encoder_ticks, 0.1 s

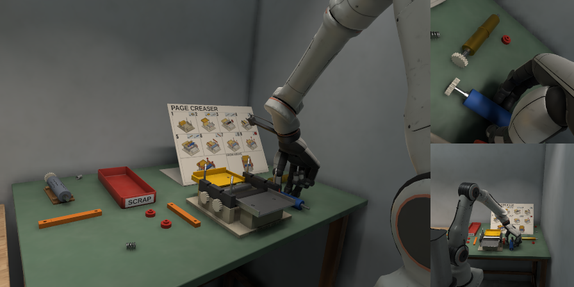R joints 16 18 112 -49 49 74, 567 -211 26, -5 17 -98, 22 -96 -18, 41, tips 21 35 177, 33 97 178, 9 98 178, -14 57 94, -31 55 85. Torso joints 429. Base. Camera -39 358 335, 87 -45 -20, -44 -89 8
2227,2256,3324,1488,2608,2891,41,21,35,177,33,97,178,9,98,178,-14,57,94,-31,55,85,429,0,0,2048

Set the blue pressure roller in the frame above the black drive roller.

2227,2258,3324,1488,2606,2893,32,21,41,177,33,93,178,9,91,178,-14,57,94,-30,55,85,429,0,0,2048
